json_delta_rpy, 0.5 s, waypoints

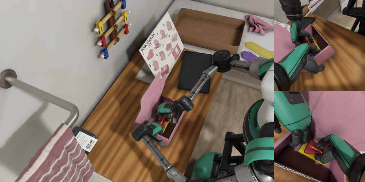R 490 -30 54, -1 0 -100, 99 -11 -1, 25, tips 15 26 125, 23 66 126, 6 65 126, -10 40 65, -21 39 59. L 487 95 54, -3 1 -100, 24 97 0, 38, tips 15 -20 124, 21 -73 126, 4 -74 125, -12 -73 121, -27 -76 109. Base. Camera 323 652 1195, 26 -56 -79, -93 -38 -4

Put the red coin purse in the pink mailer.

{"right": {"position": {"x": -0.7, "y": -0.4, "z": -3.7}, "rotation": {"roll": 0.1, "pitch": 0.0, "yaw": 0.1}, "grip": 0.39, "thumb": {"thumb_x": 0.0, "thumb_y": -8.9, "thumb_z": -0.1}, "index": {"index_x": 0.5, "index_y": 11.0, "index_z": -0.1}, "middle": {"middle_x": 0.0, "middle_y": 11.0, "middle_z": -0.1}, "ring": {"ring_x": 0.0, "ring_y": 0.0, "ring_z": 0.5}, "little": {"little_x": 0.2, "little_y": 0.0, "little_z": 0.5}}, "left": {"position": {"x": 0.0, "y": 0.1, "z": 0.1}, "grip": 0.39, "thumb": {"thumb_x": 0.1, "thumb_y": -0.1, "thumb_z": 0.0}, "index": {"index_x": 0.0, "index_y": -0.1, "index_z": 0.0}, "middle": {"middle_x": 1.0, "middle_y": -0.4, "middle_z": 0.0}, "ring": {"ring_x": 0.0, "ring_y": -0.2, "ring_z": 0.0}, "little": {"little_x": -0.4, "little_y": -0.3, "little_z": 0.6}}, "base": {"forward": -0.1, "left": 0.0, "turn_left": 0.0}}
